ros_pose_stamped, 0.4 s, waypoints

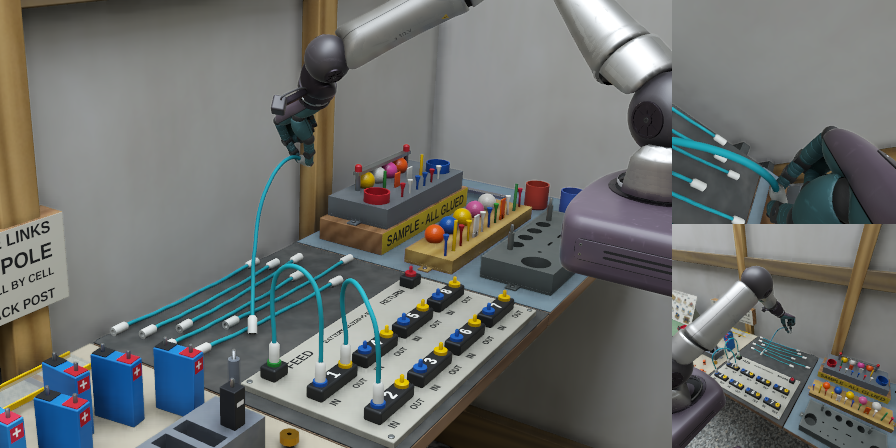R 705 -61 263, -7 -33 -94, 98 -19 -1, 3, tips 15 34 125, 15 61 126, 7 44 65, -10 42 58, -21 40 53. Base. Camera -197 1218 714, 51 -79 -35, -83 -55 3
pose: {position: {x: 0.7052, y: -0.0611, z: 0.2632}, orientation: {x: 0.759, y: 0.628, z: -0.135, w: 0.105}}
gripper: {position: 0.0032}
thumb: {thumb_x: 0.0146, thumb_y: 0.0342, thumb_z: 0.1249}
index: {index_x: 0.0153, index_y: 0.0605, index_z: 0.1263}
middle: {middle_x: 0.0068, middle_y: 0.0444, middle_z: 0.0650}
ring: {ring_x: -0.0099, ring_y: 0.0422, ring_z: 0.0578}
little: {little_x: -0.0213, little_y: 0.0404, little_z: 0.0527}
base: {forward: 0.0000, left: 0.0000, turn_left: 0.000}

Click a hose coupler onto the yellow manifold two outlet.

pose: {position: {x: 0.6106, y: -0.0133, z: 0.2378}, orientation: {x: 0.770, y: 0.634, z: -0.060, w: 0.040}}
gripper: {position: 0.0000}
thumb: {thumb_x: 0.0166, thumb_y: 0.0442, thumb_z: 0.1220}
index: {index_x: 0.0173, index_y: 0.0495, index_z: 0.1233}
middle: {middle_x: 0.0067, middle_y: 0.0443, middle_z: 0.0649}
ring: {ring_x: -0.0100, ring_y: 0.0424, ring_z: 0.0577}
little: {little_x: -0.0214, little_y: 0.0414, little_z: 0.0517}
base: {forward: 0.0001, left: 0.0000, turn_left: 0.000}
